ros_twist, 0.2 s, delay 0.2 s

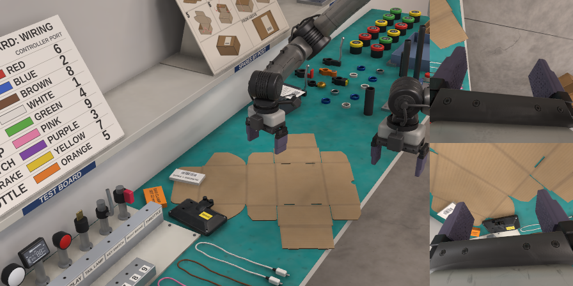R 402 -456 968, 0 0 -100, 24 97 0, 94. L 442 -77 1038, 0 0 -100, 0 100 0, 94. Base. Camera 1654 264 1816, -70 -50 -51, -56 83 -5

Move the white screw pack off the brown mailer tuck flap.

right_twist: {linear: {x: -0.054, y: 0.047, z: -0.153}, angular: {x: 0.00, y: 0.01, z: -1.07}}
right_gripper: {position: 0.074}
left_twist: {linear: {x: 0.000, y: 0.000, z: 0.000}, angular: {x: 0.00, y: 0.00, z: 0.00}}
left_gripper: {position: 0.094}
cmd_vel: {linear: {x: 0.000, y: 0.000}, angular: {z: 0.00}}
